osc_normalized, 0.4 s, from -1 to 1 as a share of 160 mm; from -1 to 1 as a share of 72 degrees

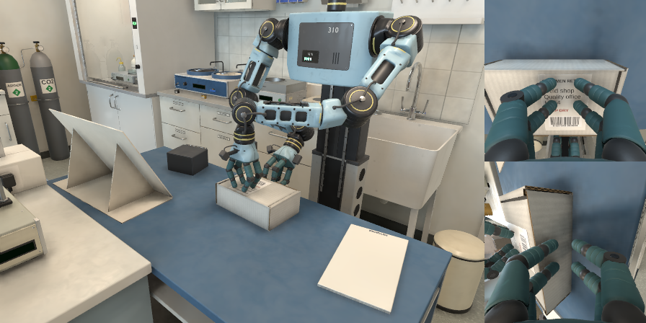R 355 -14 926, 72 -3 -69, -69 3 -72, 17, tips 19 -17 132, 19 16 131, -19 17 131, -19 -17 131. L 487 -18 969, 0 0 -100, -4 -100 0, 23, tips 19 19 131, 19 -20 131, -19 -20 131, -19 20 131. Base. Camera 1162 582 1407, -69 -62 -38, -67 74 1

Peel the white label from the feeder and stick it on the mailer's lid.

[0.000, 0.000, 0.000, 0.000, 0.000, 0.000, 0.69, 0.000, 0.000, 0.000, 0.000, 0.000, 0.000, 0.000, 0.000, 0.000, 0.000, 0.000, 0.000, -0.238, 0.005, 0.002, -0.001, -0.047, 0.000, 0.58, 0.000, 0.000, 0.000, 0.000, 0.000, 0.000, 0.000, 0.000, 0.000, 0.000, 0.000, 0.000, 0.000, 0.000, 0.000]
